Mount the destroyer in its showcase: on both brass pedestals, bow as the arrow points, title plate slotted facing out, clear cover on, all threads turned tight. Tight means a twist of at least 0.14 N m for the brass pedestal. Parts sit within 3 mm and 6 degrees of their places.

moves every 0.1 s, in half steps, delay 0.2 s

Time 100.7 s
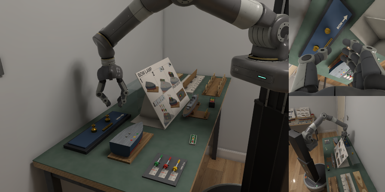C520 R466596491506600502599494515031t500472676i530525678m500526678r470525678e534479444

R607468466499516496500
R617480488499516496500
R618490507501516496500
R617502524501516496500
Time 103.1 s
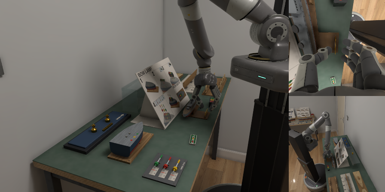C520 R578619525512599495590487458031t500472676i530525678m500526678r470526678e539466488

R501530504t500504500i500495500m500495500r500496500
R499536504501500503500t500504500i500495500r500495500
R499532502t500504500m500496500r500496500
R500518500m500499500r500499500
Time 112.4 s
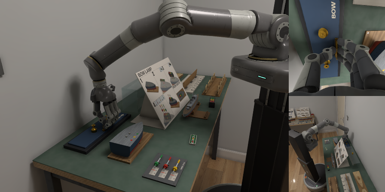C520 R452623487510599495588488454003t500486676i530510679m500512678r470513678e523509450

Rr500504500
hold
hold
hold
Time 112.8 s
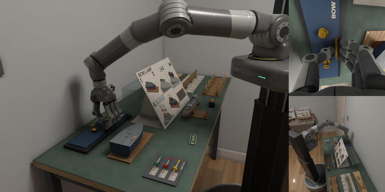C520 R452623487510599495588488454015t500480676i530519679m500518678r470518678e523509450

hold
R505498498
R508498496
R508498496
R505500498
R503500499
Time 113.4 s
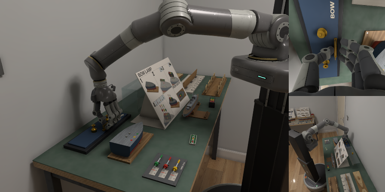C520 R453623487510599495588489454016t500480676i530519679m500519678r470519678e523508449

R503500499
hold
hold
hold
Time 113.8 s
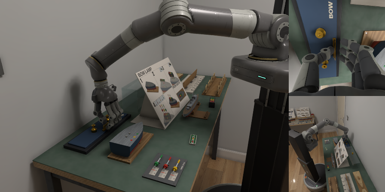C520 R454623486510599495588489454016t500480676i530519679m500519678r470519678e523508448

R490500505
R482500509
R484500509
hold
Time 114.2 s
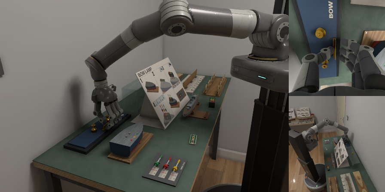C520 R452623487510599495588488454016t500480676i530519679m500519678r470519678e523509450

R497500501
hold
hold
hold
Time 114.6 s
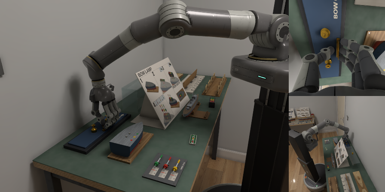C520 R451623488510599495588488454016t500480676i530519679m500519678r470519678e522510451

hold
R501478498t500498500m500501500r500501500
R504456499500496500500t500490500i500509500m500509500r500510500
R523436495500482500500t500482500i500517500m500517500r500517500
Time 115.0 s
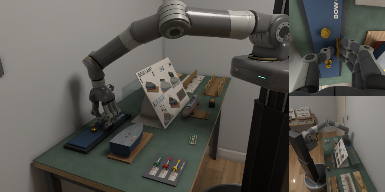C520 R451622488510599495588488454016t500480676i530519679m500519678r470519678e523509451

R544426488500464500500t500481500i500517500m500518500r500518500
R567426479502446501500i500514500m500514500r500513500
R585432468502434501500
R595438463500428500500
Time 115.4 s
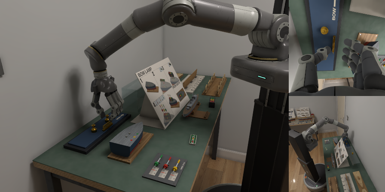C520 R457608486510599497595490472048t500464676i530534679m500535678r470535678e529491444

R601444465501426498500
R605454473501426498500
R610460483500428500500
R612470501500428500500
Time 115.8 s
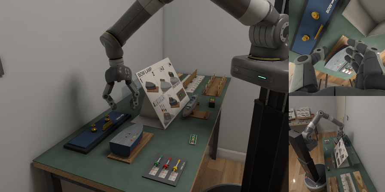C520 R478595479508600503596491525058t500459676i530540679m500540678r470539678e545467437

R612480518499428497500e568416541
R610492538499428497500
R603500557498428499500
R595508569498428499500
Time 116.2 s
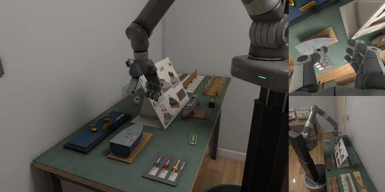C520 R502589481505600506569492572058t500459676i530540679m500540678r470539678e561448445

R587514573501430498500
R575516571501436498500
R564514567498442499500
R558514565498446499500
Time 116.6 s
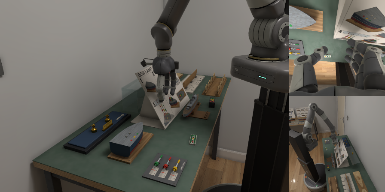C520 R523592496501600507521493598058t500459676i530540679m500540678r470539678e567440462

R553514561501450498500
R549514555501454498500
R547514554498456499500
R546514556498456499500
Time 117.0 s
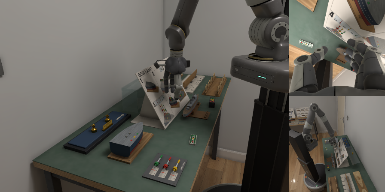C520 R535595510499600506480493598058t500459676i530540679m500540678r470539678e570438478

R543514558500456500500
R542514555500456500500e513504560
R547516559499454497500e512508557
R549518566499450497500e515512560
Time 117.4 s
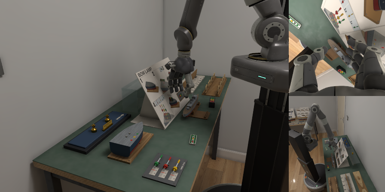C520 R545598522497600505449494586058t500459676i530540679m500540678r470539678e573438492

R550520568500446500500e517514565
R550522568500446500500e519516568
R549524566501450498500
R538526554501468498500
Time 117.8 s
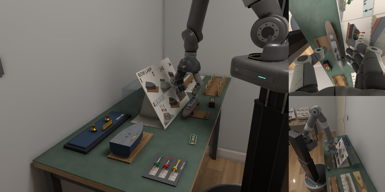C520 R556602536496600503420495560058t500459676i530540679m500540678r470539678e577441507

R525524536500488500500
R514516515
hold
hold
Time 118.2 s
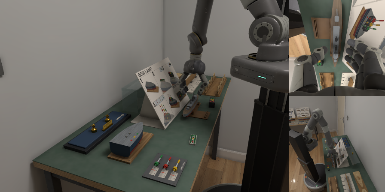C520 R563608547496600501410496543058t500459676i530540679m500540678r470539678e581445518

hold
R497520501
R495540502
R497554501
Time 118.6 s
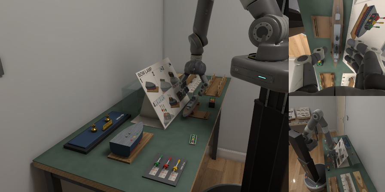C520 R563608547496600502410496543058t500459676i530540679m500540678r470539678e580446519

R500560500
R501554498
R500544500
R500524500
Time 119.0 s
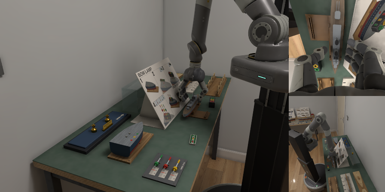C520 R563621547497600501410496543058t500459676i530540679m500540678r470539678e576456529

hold
hold
R501500498
hold
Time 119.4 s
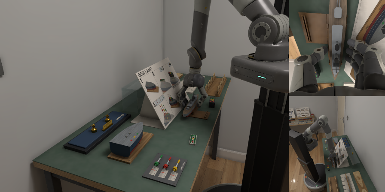C520 R563625547496600502410496543058t500459676i530540679m500540678r470539678e575459532

Rt500505500i500494500m500494500r500495500
hold
Rt500505500i500494500r500495500
Rt500505500i500494500m500494500r500495500
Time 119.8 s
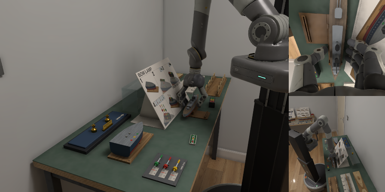C520 R563625547496600502410496543054t500460676i530537679m500537678r470537678e575459532

Rt500505500i500494500m500494500r500495500
Rt500506500i500493500m500494500r500495500
Rt500506500i500493500m500494500r500495500
Rt500500499i500493500m500494500r500495500
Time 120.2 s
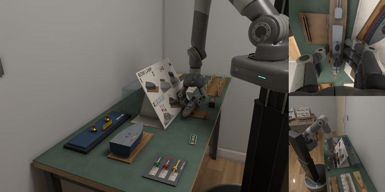C520 R563625547496600502410496543041t500466676i530530679m500530678r470531678e575459532

Rt500499500i500499499m500499500r500499500
Rt500507498i500496498m500497499r500498499
Rt500515496i500495497m500496498r500496498
Rt500519495i500492498m500493498r500493498
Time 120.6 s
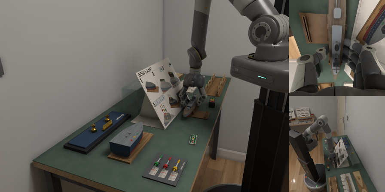C520 R563625547496600502410496543039t500465676i530527679m500527679r470528678e576459532

R500486500t500517495i500492498
R500460500m500492498r500492498
R494436487i500491498
R480420466
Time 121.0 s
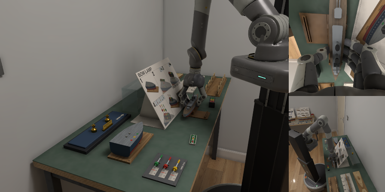C520 R563623547496600502410496543036t500468676i530527678m500528678r470528678e576455529

R465424443
R451442421
R442458410e482466411
R440468405e488474424
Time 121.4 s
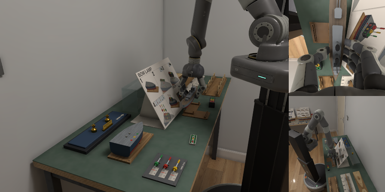C520 R557607538496600502410495543036t500468676i530527679m500528678r470528678e576443509

R439472402e494480432
R438476404e494486439
R436480405e489490439
R434482403e484496435
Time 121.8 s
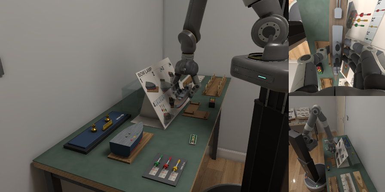C520 R544600517496600502410496543036t500468676i530527679m500528678r470528678e574438493

R432484402e485498433
R430486403e484502437
R427486405e482506443
R425488406e481510447
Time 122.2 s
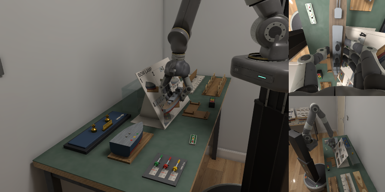C520 R529596495497600502410496543036t500468676i530527679m500528678r470528678e570438477

R424490408e477514450
R421492411e472518452
R415492415e469524455
R411496422e463530460
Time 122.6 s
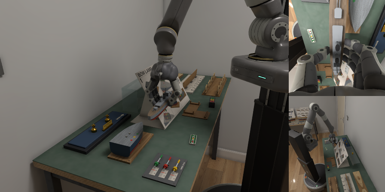C520 R512594474497600502410496543036t500468676i530527679m500528678r470528678e564441465

R403500432e455538465
R395504449e448546473
R389508472e443552487
R387512503
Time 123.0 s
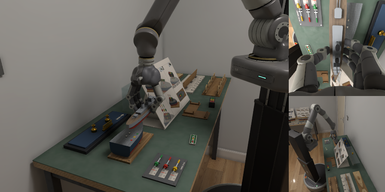C520 R492594458497600502410496543036t500468676i530527679m500528678r470528678e555449457

R389518533
R399520560
R410520576
R420520591
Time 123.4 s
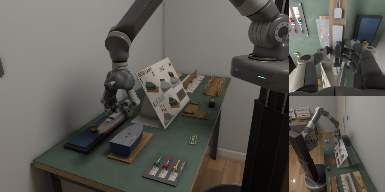C520 R467597460497600502410497543036t500468676i530527679m500528678r470528678e541463459

R430522596
R439524595
R451524585
R466526560
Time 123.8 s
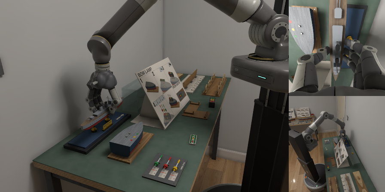C520 R450602479497600502410497543036t500468676i530527679m500528678r470528678e531477470

R481524536
R493512514
hold
hold
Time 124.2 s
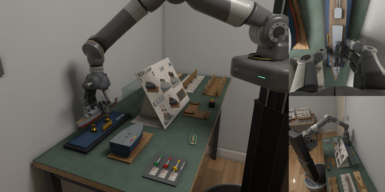C520 R443608491497600502410497543036t500468676i530527679m500528678r470528678e527484476

R502498501
hold
hold
R501508498500502500500
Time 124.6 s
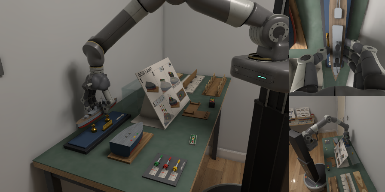C520 R443607491496600502410496543036t500468676i530527679m500528678r470528678e527484475

R501520498
R501526498499502502500
R501524498
R502518501
R500512500
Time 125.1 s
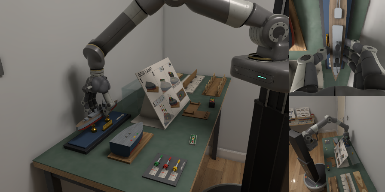C520 R443612491496600502410495544036t500468676i530527679m500528678r470528678e526487475

R500508500
R500506500
hold
R500502500
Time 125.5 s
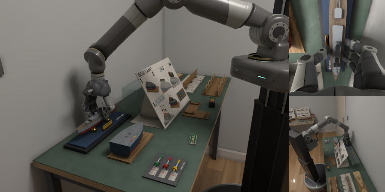C520 R444615491496600502410495544036t500468676i530527679m500528678r470528678e526488476

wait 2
Rt500509498i500494499m500494499r500495499
Rt500501500i500499500m500499500r500499500
R502500501t500499500i500501500m500501500r500501500
R502498501t500498500i500503500m500503500r500503500
R500498500t500497500i500504500m500504500r500504500
R500492500t500494500i500509500m500508500r500506500
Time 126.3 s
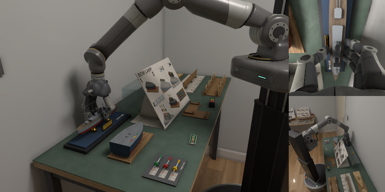C520 R444615491495600502410495544039t500467676i530528679m500529679r470529678e526488476

R500476500t500486500i500515500m500514500r500514500
R500454500t500479500i500521499m500521499r500520500
R504430506t500474500i500524499m500524499r500525500
R509416518t500473499i500527499m500527499r500527499
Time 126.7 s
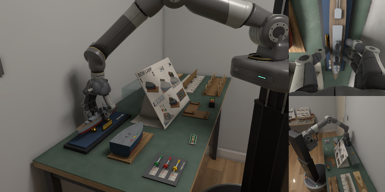C520 R444611491495600501410495544058t500458676i530540679m500539679r470539678e527484475

R525428549i500521500m500521500r500521500
R544452581t500487500
R552472599499500497500t500493500
R554484601
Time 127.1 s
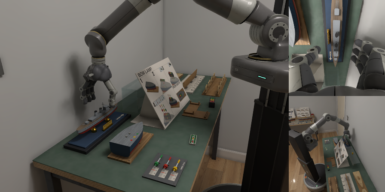C520 R448595498495600502410495544114t500431676i530569679m500568678r470568678e534473480

R554490601
R555492602501498498500
R555492604
R555494604
